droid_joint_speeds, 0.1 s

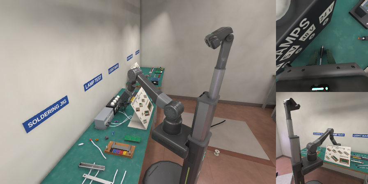R joints -3 69 72 -14 20 28, 723 -48 795, 33 -7 -94, -21 -98 0, 29. Torso joints 528. Base. Camera -329 799 1666, 62 -65 -43, -73 -69 -1

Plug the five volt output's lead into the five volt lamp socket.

[0.00, 0.01, -0.03, 0.01, 0.04, -0.01, 1.00, 0.000, 0.000, 0.000, 0.00]
